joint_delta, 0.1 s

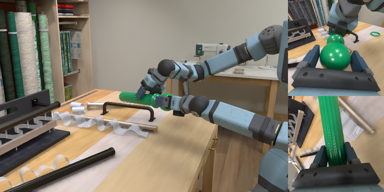R joints 48 44 -46 99 -152 93 119, 684 -394 202, 47 -35 -81, -88 -17 -44, 49. L joints 52 -1 -63 71 -94 23 -57, 644 -243 218, 26 -95 -15, -94 -22 -28, 85. Torso joints 436. Camera 1147 711 546, -37 -89 -27, -92 39 0

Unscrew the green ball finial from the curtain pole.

R500500501502501501501490 L509504486501512488231500
